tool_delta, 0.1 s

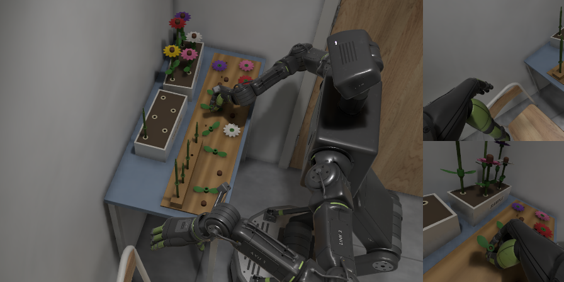R 81 1470 1288, -42 91 -5, -12 0 99, 5, tips 15 31 124, 16 58 125, 7 44 73, -10 41 65, -21 39 59. L -20 1183 568, 0 100 0, 97 0 -25, 96, tips 15 12 123, 21 -106 124, 4 -106 125, -13 -107 122, -28 -104 102. Base. Camera 2254, 4 80 60, 100 -5 0

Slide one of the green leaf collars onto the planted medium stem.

R503500495500500500495t500509497i501491497m500500497r500500497l501500497 L500500500500500500500 B500500500
